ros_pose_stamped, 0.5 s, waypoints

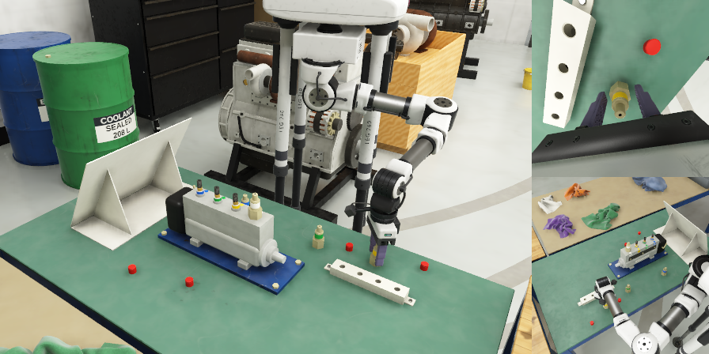R 588 249 29, 0 0 -100, -93 -36 0, 50. Base. Camera 1612 250 809, -83 -26 -48, -30 95 1
pose: {position: {x: 0.5878, y: 0.2485, z: 0.0288}, orientation: {x: 0.823, y: -0.568, z: 0.002, w: 0.001}}
gripper: {position: 0.0498}
base: {forward: 0.0000, left: 0.0000, turn_left: 0.000}

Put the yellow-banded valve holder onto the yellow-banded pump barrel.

pose: {position: {x: 0.5881, y: 0.2487, z: 0.0244}, orientation: {x: 0.823, y: -0.568, z: 0.002, w: 0.000}}
gripper: {position: 0.0098}
